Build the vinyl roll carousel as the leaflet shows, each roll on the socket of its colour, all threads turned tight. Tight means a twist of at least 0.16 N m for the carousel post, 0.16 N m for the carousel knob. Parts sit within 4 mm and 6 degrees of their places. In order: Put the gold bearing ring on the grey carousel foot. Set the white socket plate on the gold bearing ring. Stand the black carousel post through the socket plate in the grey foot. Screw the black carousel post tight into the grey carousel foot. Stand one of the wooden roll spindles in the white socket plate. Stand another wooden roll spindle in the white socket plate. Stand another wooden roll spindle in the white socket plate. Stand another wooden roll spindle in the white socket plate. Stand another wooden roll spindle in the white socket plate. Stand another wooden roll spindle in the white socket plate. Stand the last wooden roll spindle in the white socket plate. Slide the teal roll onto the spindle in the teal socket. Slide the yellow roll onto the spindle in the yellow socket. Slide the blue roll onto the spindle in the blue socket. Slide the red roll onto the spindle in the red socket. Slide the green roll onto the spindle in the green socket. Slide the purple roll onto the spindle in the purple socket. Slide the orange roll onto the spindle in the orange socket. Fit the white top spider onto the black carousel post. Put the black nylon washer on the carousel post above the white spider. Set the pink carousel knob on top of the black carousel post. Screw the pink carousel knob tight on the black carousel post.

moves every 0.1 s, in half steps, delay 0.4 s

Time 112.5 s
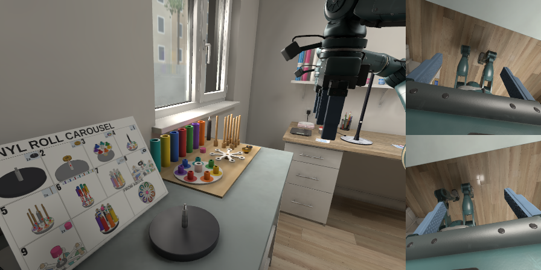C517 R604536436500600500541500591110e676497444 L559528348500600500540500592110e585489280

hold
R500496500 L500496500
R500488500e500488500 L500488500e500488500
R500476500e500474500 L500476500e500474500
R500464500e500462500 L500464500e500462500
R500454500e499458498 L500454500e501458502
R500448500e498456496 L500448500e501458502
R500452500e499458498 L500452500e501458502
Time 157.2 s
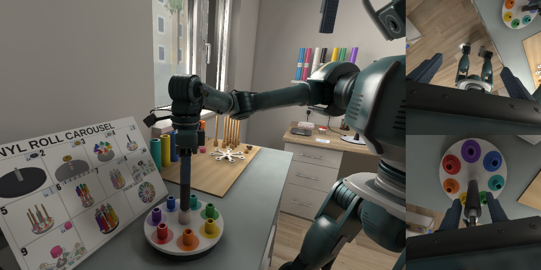C517 R491565369500600501487499599046e533529429 L552486326500600500468500595110e617448293

R500500500500480500500
hold
hold
R500500500500508500500
R500500500500544500500
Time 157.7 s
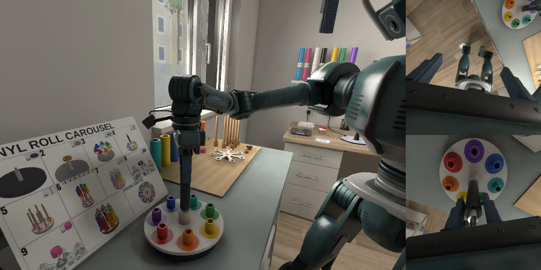C517 R491565369500600501475499597028e533528429 L552486326500600500468500595110e617448293

R500500500503582501500e499492503
R500500500503600501500
R500500500502606499500
R500500500502606499500
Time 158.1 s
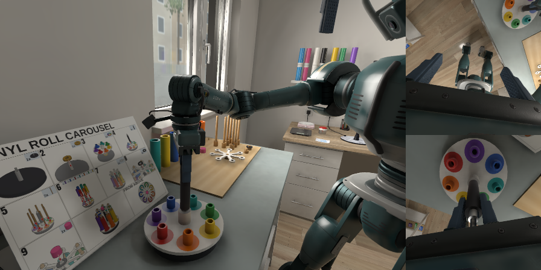C517 R491565369500600501487499599025e533529429 L552486326500600500468500595110e617448293

R500500500502606499500e498492501
R500500500502606499500
R500500500502606499500
R500500500502606499500
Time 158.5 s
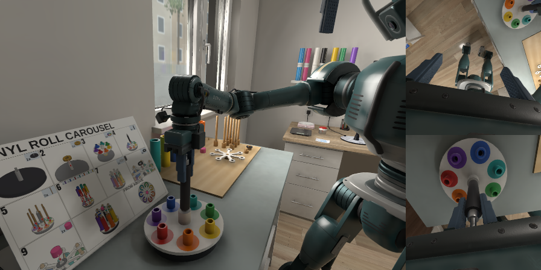C517 R491566369500600500559500581025e533529430 L552486326500600500468500595110e617448293

R500500500502606499500e499496496
R500500500504608499500
R500500500503608497500
R500498500501606497500
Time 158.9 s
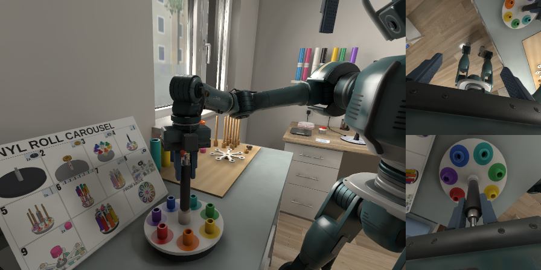C517 R491566369499600500597501525025e532528430 L552486326500600500468500595110e617448293

R500498500501606497500e499494498
R500498500501606497500
R500498500501606497500
R500498500501606497500e501500497
